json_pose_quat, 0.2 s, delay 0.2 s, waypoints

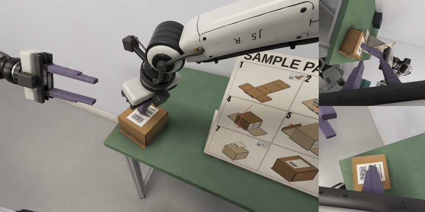R 446 148 83, 26 34 -91, 79 -62 0, 0. L 410 275 158, 8 -97 -22, 39 -17 91, 50. Base. Head 14 46. Camera 148 19 427, 67 17 -72, 24 -97 0
{"right": {"position": [0.446, 0.148, 0.083], "rotation": [0.096, -0.878, -0.427, -0.195], "gripper": 0.000}, "left": {"position": [0.410, 0.275, 0.158], "rotation": [0.619, 0.759, 0.179, -0.094], "gripper": 0.050}, "base": [0.000, 0.000, 0.000], "head": [0.243, 0.804]}

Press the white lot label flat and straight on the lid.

{"right": {"position": [0.442, 0.151, 0.086], "rotation": [0.093, -0.878, -0.429, -0.192]}, "left": {"rotation": [0.619, 0.758, 0.180, -0.094]}}
